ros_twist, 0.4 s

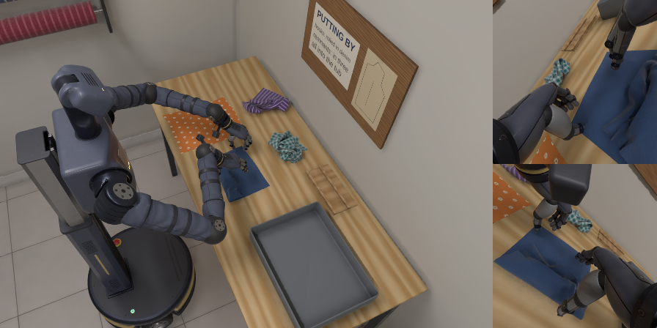R 507 -2 79, 0 0 -100, 100 8 0, 96, tips 15 -12 123, 21 106 124, 4 106 126, -13 107 122, -28 105 102. L 601 128 50, 0 0 -100, -88 47 0, 35, tips 15 -22 125, 21 -72 126, 4 -72 125, -12 -72 122, -28 -74 109. Base. Camera 181 -938 1414, 24 56 -79, 92 -38 1

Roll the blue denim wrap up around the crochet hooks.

right_twist: {linear: {x: -0.020, y: 0.007, z: -0.057}, angular: {x: 0.00, y: 0.00, z: 0.00}}
right_gripper: {position: 0.096}
right_thumb: {thumb_x: 0.000, thumb_y: 0.000, thumb_z: 0.000}
right_index: {index_x: 0.000, index_y: 0.000, index_z: 0.000}
right_middle: {middle_x: 0.000, middle_y: 0.000, middle_z: 0.000}
right_ring: {ring_x: 0.000, ring_y: 0.000, ring_z: 0.000}
right_little: {little_x: 0.000, little_y: 0.000, little_z: 0.000}
left_twist: {linear: {x: 0.012, y: -0.024, z: -0.043}, angular: {x: 0.00, y: 0.00, z: 0.00}}
left_gripper: {position: 0.034}
left_thumb: {thumb_x: 0.000, thumb_y: 0.000, thumb_z: 0.000}
left_index: {index_x: 0.000, index_y: 0.000, index_z: 0.000}
left_middle: {middle_x: 0.000, middle_y: 0.000, middle_z: 0.000}
left_ring: {ring_x: 0.000, ring_y: 0.000, ring_z: 0.000}
left_little: {little_x: 0.000, little_y: 0.000, little_z: 0.000}
cmd_vel: {linear: {x: 0.000, y: 0.000}, angular: {z: 0.000}}
